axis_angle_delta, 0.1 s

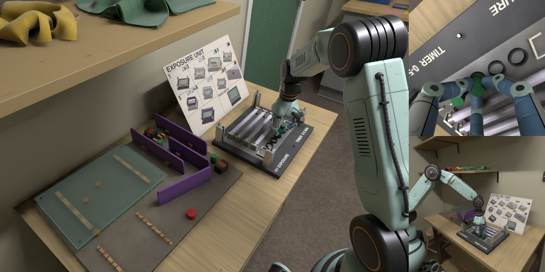R 336 -377 53, -1 -1 -100, 90 44 -2, 14, tips 0 -13 145, 14 8 145, -13 7 145. Base. Camera 116 413 690, 44 -61 -66, -80 -60 2

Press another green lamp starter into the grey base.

position: 0.0 0.0 -0.8; rotation: 0.73 0.67 -0.14 0.1; gripper: 3.2; thumb: 0.0 3.0 -2.1; index: -3.8 -2.1 -3.4; middle: 3.8 -2.1 -3.5
base: 0.0 0.0 0.0
